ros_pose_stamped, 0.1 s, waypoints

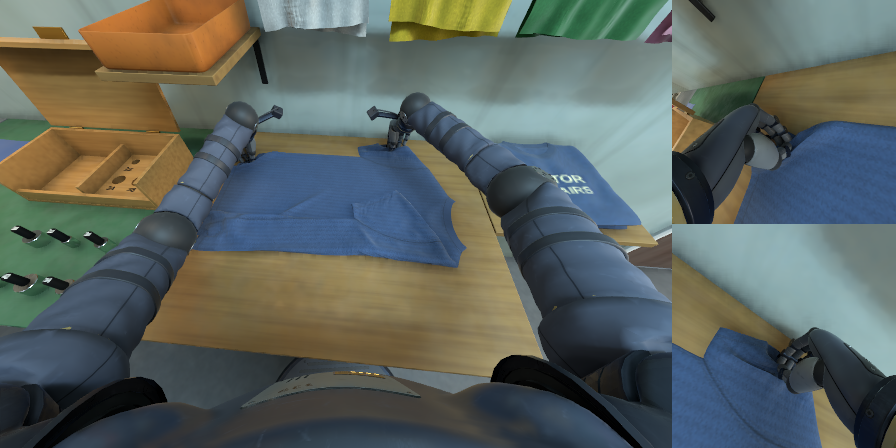R 773 -226 814, 2 0 -100, 99 -14 2, 0, tips 16 48 119, 20 60 123, 5 59 123, -13 61 122, -28 63 109. L 738 246 814, 2 2 -100, -80 -60 -3, 0, tips 16 -45 121, 20 -58 124, 4 -59 124, -13 -59 122, -28 -61 110. Base. Head -3 54. Camera 122 -4 1292, 58 -3 -81, -5 -100 0
right_pose: {position: {x: 0.7732, y: -0.2263, z: 0.8137}, orientation: {x: 0.756, y: 0.654, z: 0.008, w: 0.006}}
right_gripper: {position: 0.0000}
right_thumb: {thumb_x: 0.0158, thumb_y: 0.0481, thumb_z: 0.1189}
right_index: {index_x: 0.0204, index_y: 0.0596, index_z: 0.1234}
right_middle: {middle_x: 0.0046, middle_y: 0.0588, middle_z: 0.1226}
right_ring: {ring_x: -0.0125, ring_y: 0.0607, ring_z: 0.1218}
right_little: {little_x: -0.0279, little_y: 0.0626, little_z: 0.1093}
left_pose: {position: {x: 0.7384, y: 0.2456, z: 0.8140}, orientation: {x: -0.893, y: 0.449, z: -0.005, w: 0.012}}
left_gripper: {position: 0.0000}
left_thumb: {thumb_x: 0.0157, thumb_y: -0.0445, thumb_z: 0.1207}
left_index: {index_x: 0.0205, index_y: -0.0583, index_z: 0.1238}
left_middle: {middle_x: 0.0043, middle_y: -0.0593, middle_z: 0.1237}
left_ring: {ring_x: -0.0128, ring_y: -0.0592, ring_z: 0.1218}
left_little: {little_x: -0.0278, little_y: -0.0611, little_z: 0.1096}
base: {forward: 0.0000, left: 0.0000, turn_left: 0.000}
head: {pan: -0.049, tilt: 0.951}

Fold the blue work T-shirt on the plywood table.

right_pose: {position: {x: 0.7714, y: -0.2260, z: 0.8125}, orientation: {x: 0.756, y: 0.654, z: 0.007, w: 0.005}}
right_thumb: {thumb_x: 0.0199, thumb_y: 0.0706, thumb_z: 0.1055}
right_index: {index_x: 0.0201, index_y: 0.0431, index_z: 0.1169}
right_middle: {middle_x: 0.0045, middle_y: 0.0529, middle_z: 0.1207}
right_ring: {ring_x: -0.0125, ring_y: 0.0596, ring_z: 0.1218}
right_little: {little_x: -0.0279, little_y: 0.0616, little_z: 0.1093}
left_pose: {position: {x: 0.7359, y: 0.2443, z: 0.8114}, orientation: {x: -0.893, y: 0.449, z: -0.004, w: 0.010}}
left_thumb: {thumb_x: 0.0192, thumb_y: -0.0683, thumb_z: 0.1077}
left_index: {index_x: 0.0204, index_y: -0.0437, index_z: 0.1178}
left_middle: {middle_x: 0.0043, middle_y: -0.0534, middle_z: 0.1212}
left_ring: {ring_x: -0.0128, ring_y: -0.0582, ring_z: 0.1218}
left_little: {little_x: -0.0278, little_y: -0.0601, little_z: 0.1096}
base: {forward: 0.0002, left: 0.0000, turn_left: 0.001}
head: {pan: -0.048, tilt: 0.951}
